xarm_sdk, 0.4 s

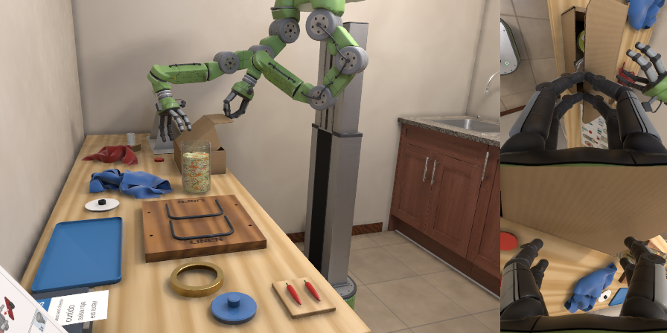R 615 -10 144, -21 38 -90, -45 78 44, 122, tips 19 -69 147, 18 69 147, -18 69 147, -18 -69 147. L 392 1 218, 51 -1 -86, 86 -1 51, 0, tips 18 7 146, 18 -5 146, -18 -7 146, -18 6 146. Base. Camera 797 1566 460, -29 -92 -28, -95 30 2
right.set_servo_cartesian([615.0, -10.1, 143.6, 154.2, 0.1, -150.2])
right.set_gripper_position(822)
right.move_thumb(18.7, -68.8, 146.8)
right.move_index(18.4, 69.1, 146.7)
right.move_middle(-18.4, 68.8, 146.5)
right.move_ring(-18.4, -68.9, 146.6)
left.set_servo_cartesian([392.5, 1.4, 218.1, 149.2, 0.1, 89.6])
left.set_gripper_position(0)
left.move_thumb(18.3, 7.3, 145.8)
left.move_index(18.4, -5.5, 146.0)
left.move_middle(-18.4, -7.2, 145.9)
left.move_ring(-18.4, 5.7, 146.0)
base.move(0.0, 0.0, 0.0)

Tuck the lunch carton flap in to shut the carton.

right.set_servo_cartesian([606.5, -10.9, 125.2, 154.2, 0.1, -149.7])
right.set_gripper_position(820)
right.move_thumb(18.7, -68.4, 147.1)
right.move_index(18.4, 69.1, 147.0)
right.move_middle(-18.4, 69.1, 146.4)
right.move_ring(-18.4, -69.2, 146.5)
left.set_servo_cartesian([392.8, 1.6, 216.6, 149.2, 0.1, 89.6])
left.move_thumb(18.3, 4.9, 144.4)
left.move_index(18.4, -2.3, 144.1)
left.move_middle(-18.4, -4.4, 144.4)
left.move_ring(-18.4, 1.8, 144.4)
base.move(0.0, -0.1, 0.0)
